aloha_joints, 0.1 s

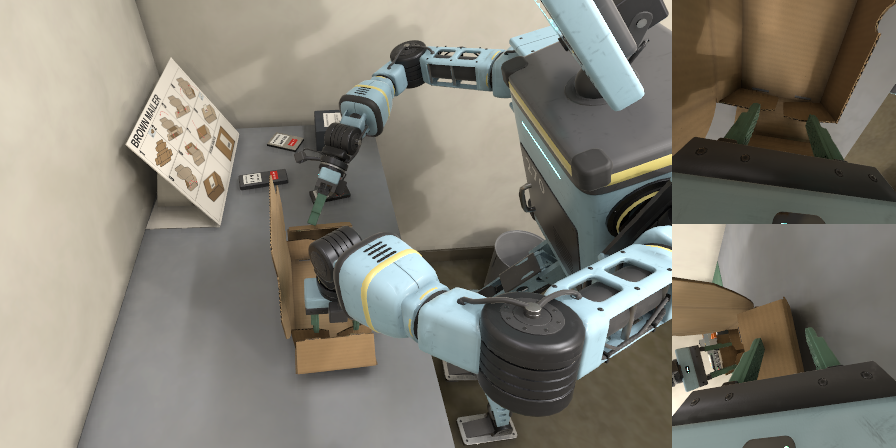R joints 99 48 -92 101 -96 27 58, 573 -118 77, 40 66 -63, 2 -70 -72, 58. L joints 125 31 -115 92 -82 70 -32, 538 171 83, 1 0 -100, -100 -1 -1, 65. Torso joints 419. Base. Camera 567 600 801, -5 -69 -72, -100 7 0
[2.188, 0.546, -2.005, 1.611, -1.438, 1.217, -0.551, 0.59, 1.723, 0.844, -1.610, 1.761, -1.674, 0.478, 1.005, 0.53, 0.419, 0.000, 0.000, 0.000]

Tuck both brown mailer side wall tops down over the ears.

[2.174, 0.546, -2.017, 1.618, -1.460, 1.195, -0.537, 0.59, 1.723, 0.800, -1.607, 1.750, -1.731, 0.482, 1.075, 0.53, 0.418, 0.000, 0.000, 0.000]
